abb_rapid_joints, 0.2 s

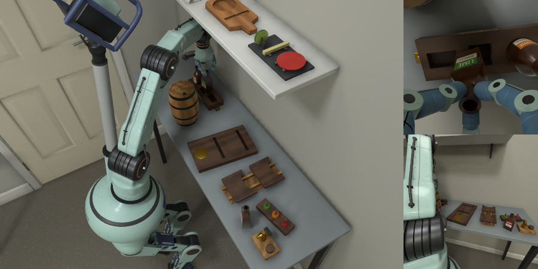R joints -48 28 71 -8 74 -14, 386 414 158, 0 0 -100, 44 90 0, 14, tips 0 -14 146, 11 6 146, -16 9 146. Torso joints 197. Base. Camera 83 -769 1176, 13 62 -77, 95 -29 -7
MoveAbsJ [-47.7,28.5,70.9,-8.2,73.5,-14.4], vmax, fine, tool0;
g_MoveTo 13.9;
Set_thumb [0.0,-13.8,145.8];
Set_index [11.0,6.0,145.6];
Set_middle [-15.9,9.4,146.2];
Set_torso [196.5];
Set_base [0.0,0.0,0.0];

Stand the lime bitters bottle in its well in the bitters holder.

MoveAbsJ [-48.9,29.6,69.8,-7.8,73.5,-5.6], vmax, fine, tool0;
g_MoveTo 0.1;
Set_thumb [0.0,3.7,136.1];
Set_index [-11.9,-4.2,130.6];
Set_middle [8.2,-5.5,130.3];
Set_base [0.1,0.0,0.0];
